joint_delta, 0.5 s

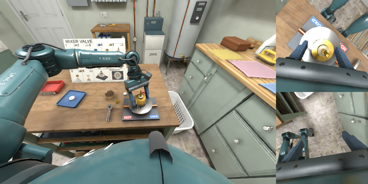R joints 27 103 -7 114 -70 104 -158, 311 -438 256, 0 0 -100, 0 -100 0, 110. L joints 93 29 -100 91 -62 77 -82, 420 53 89, -33 -27 -90, -66 75 2, 77. Torso joints 339. Base. Head 10 46. Camera 109 14 469, 69 12 -72, 17 -99 0

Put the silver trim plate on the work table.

L490499497496492493496460 B500500500
